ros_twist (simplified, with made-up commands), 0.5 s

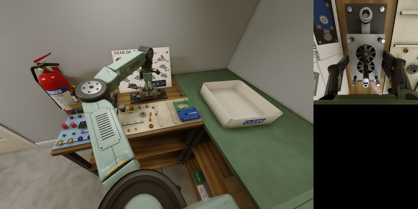R 835 -133 62, 0 0 -100, -100 7 0, 86. Camera 235 -23 511, 68 -20 -70, -28 -96 0

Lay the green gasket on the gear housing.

twist: {linear: {x: -0.030, y: -0.033, z: 0.072}, angular: {x: 0.00, y: 0.00, z: 0.00}}
gripper: {position: 0.086}
